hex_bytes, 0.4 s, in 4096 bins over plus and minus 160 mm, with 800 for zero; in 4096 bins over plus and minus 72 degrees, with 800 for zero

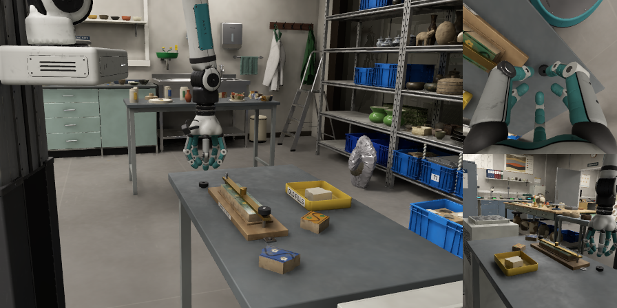R -74 316 1211, 0 100 -1, -9 1 100, 43, tips 0 -30 146, 29 -9 147, 17 24 146, -18 24 146, -29 -9 147. Base. Camera 397, 0 23 97, 100 -2 0

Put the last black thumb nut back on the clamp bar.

82187B96E7FE7FF657B96800800800800800800800800800800800800800800800800800800
